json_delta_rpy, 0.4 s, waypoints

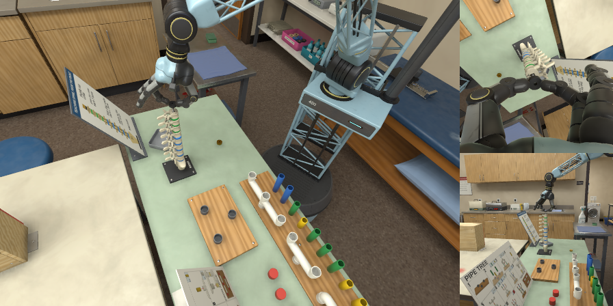R 706 -389 397, 12 -14 -98, 62 -77 18, 19, tips 0 -25 158, 30 100 174, 0 17 161, -30 110 169. Base. Camera 1106 129 934, -53 -34 -78, -62 78 8

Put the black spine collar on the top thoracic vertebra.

{"arm": {"position": {"x": -1.9, "y": -1.2, "z": -8.9}, "grip": 0.03, "thumb": {"thumb_x": 0.0, "thumb_y": 3.1, "thumb_z": -1.2}, "index": {"index_x": 0.0, "index_y": -0.1, "index_z": 0.1}, "middle": {"middle_x": 0.0, "middle_y": -5.3, "middle_z": -2.8}, "ring": {"ring_x": 0.0, "ring_y": 1.8, "ring_z": -1.7}}}
